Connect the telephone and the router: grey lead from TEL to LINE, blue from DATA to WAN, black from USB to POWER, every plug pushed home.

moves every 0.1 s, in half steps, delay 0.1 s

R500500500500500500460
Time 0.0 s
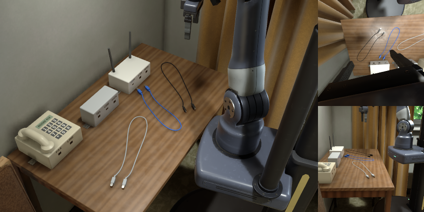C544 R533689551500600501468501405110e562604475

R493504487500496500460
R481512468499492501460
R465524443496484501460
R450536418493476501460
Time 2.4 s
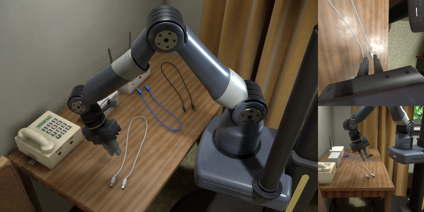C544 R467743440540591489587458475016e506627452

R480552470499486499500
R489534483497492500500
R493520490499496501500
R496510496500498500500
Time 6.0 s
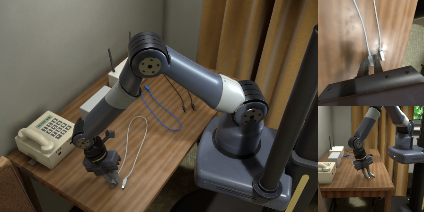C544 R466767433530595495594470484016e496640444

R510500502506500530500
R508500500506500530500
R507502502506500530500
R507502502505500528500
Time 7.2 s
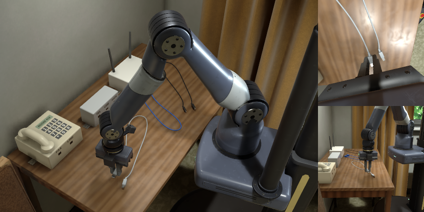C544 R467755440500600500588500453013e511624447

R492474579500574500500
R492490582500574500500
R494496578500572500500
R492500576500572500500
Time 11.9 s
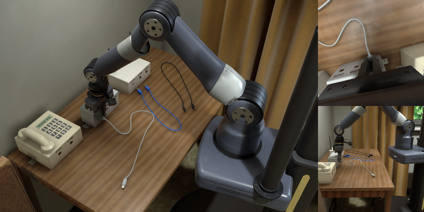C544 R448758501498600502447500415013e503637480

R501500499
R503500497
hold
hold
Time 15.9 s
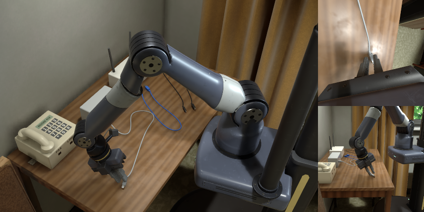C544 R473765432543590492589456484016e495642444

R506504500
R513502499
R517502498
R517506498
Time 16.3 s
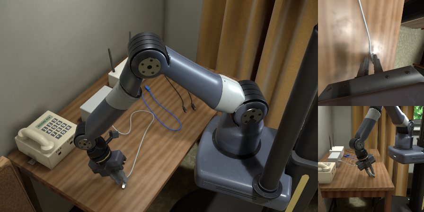C544 R474765432543590492589456484016e495641444

R511508500503500511500
R506508500504500521500
R504504502502500517500
R504502502
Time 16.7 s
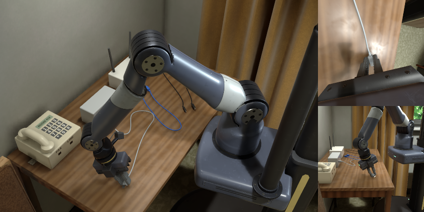C544 R476766431535594494592465484016e498638443

hold
hold
R506500500503500511497
R508502500505500526500
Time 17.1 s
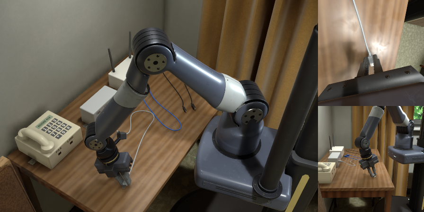C544 R476766431534594494593466484016e498637443

R510502502506500530500
R507502502506500530500
R507502502506498530500
R507502502505500528500
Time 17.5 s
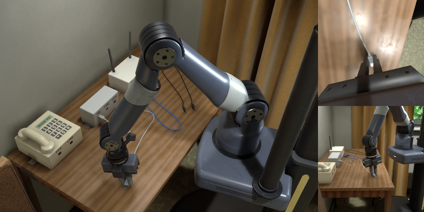C544 R477767431511599499598489483014e505630440

R506500500502500517500
R503500500500500506500
hold
hold
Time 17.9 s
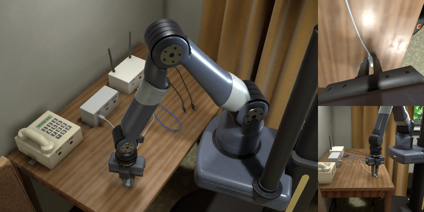C544 R478767431500600500599500483014e507629439

R498478504500510500493
R491456508500524500493
R478442518500544500493
R465440525500562500500
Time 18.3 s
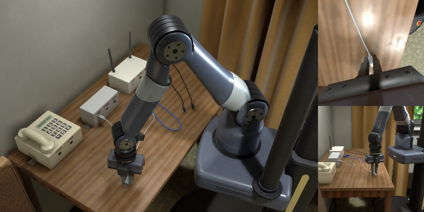C544 R477763432500600500597500474013e510626440

R453452531500572500500
R447472537500574500500
R445488538500572500500
R445494535500572500500
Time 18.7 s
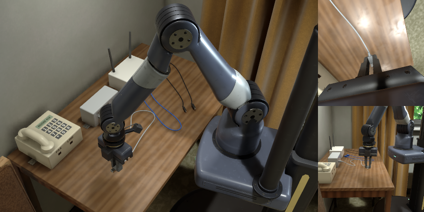C544 R465752439500600500567500425013e511623447

R445496535500574500500
R447498537500574500500
R445500538500572500500
R442502538501572501500
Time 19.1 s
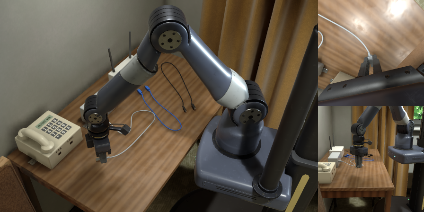C544 R454752446500600499523499403013e507626451

R440504541501572501500
R438508539500570500500
R442512538500560500500
R450514534500548500500
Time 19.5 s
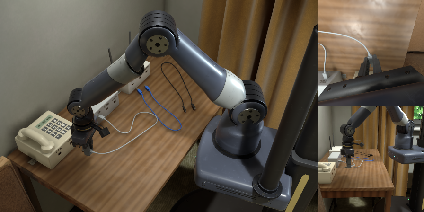C544 R439754456500600500464500407013e499636456

R463514525501528501500
R477512516501512501500
R487506510
R494502506
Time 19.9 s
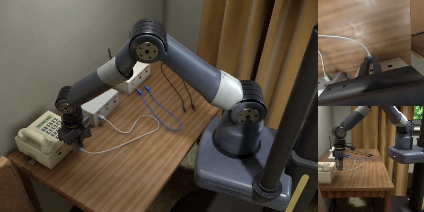C544 R432757460500600500447500415013e495640458

hold
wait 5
R503498500
hold
hold
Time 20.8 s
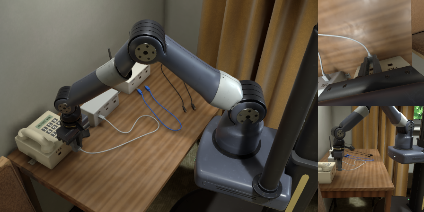C544 R431757461500600500447500415013e495641459

R501498510500500503500
R499500520500500506500
R498500518501502504500
R497500511
R493504507
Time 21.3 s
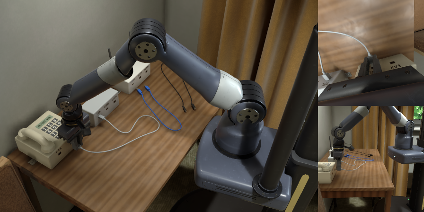C544 R431758463498600500447499415013e495641460

R493506507
R496504504
R496498504
R493496507
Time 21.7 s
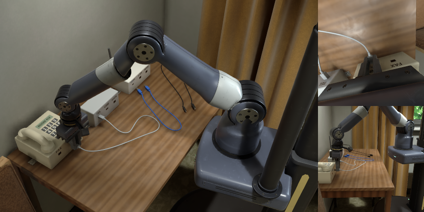C544 R429759465498600501447499415013e494643460

R490496507
R491496505
hold
hold
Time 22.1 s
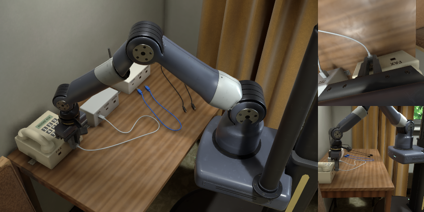C544 R428759466499600501447500415013e493644461

hold
R488498508
R480498514
R476498515
R476498515
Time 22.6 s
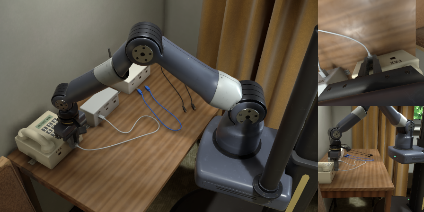C544 R427759466500600500447500415013e492646462

R477500514
hold
hold
R487500507
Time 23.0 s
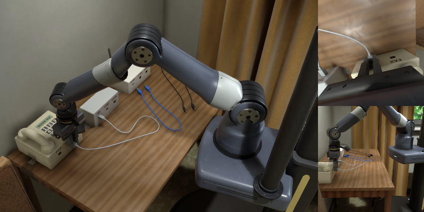C544 R427759466501600500447500415013e492646462

R496500501
R501500499
R503500500501500504500
R503498500
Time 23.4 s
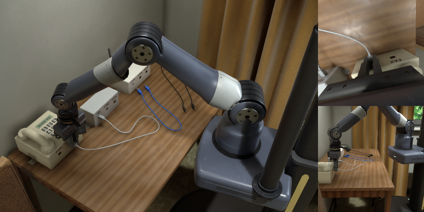C544 R427759466498600501447499415013e493644462

hold
hold
hold
R503498500500500500510
R504498499500500500503
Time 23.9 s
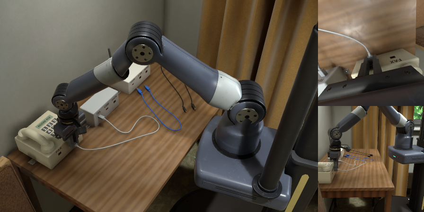C544 R427759466498600501447499415013e493644461

R504494499
R510476496
R520458501499502501500
R543452531496506504500
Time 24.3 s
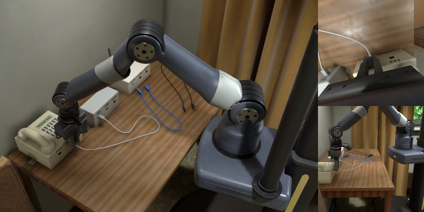C544 R428755465498600501447499415016e494642461

R563458567491508505500
R571474590490510507500
R570490599487512507500
R568496601487514507500
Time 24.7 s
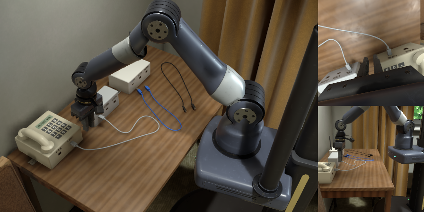C544 R441748481493600494442491419016e504631469

R568498604487516510500
R567498602487516510500
R568498604487516510500
R565498601488514511500
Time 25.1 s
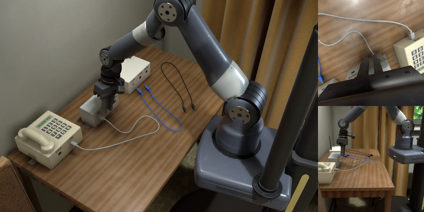C544 R456748504485598485434479428016e514627484

R565498601487514512500
R564500602488516511500
R565504604490516512500
R564516599491514511500
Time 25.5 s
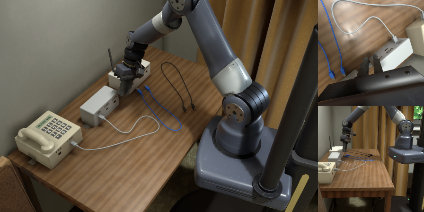C544 R470748526474594478428466439016e524627499

R558532593493512510500
R546544575494510508500
R534546553494506506500
R522538532497504503500
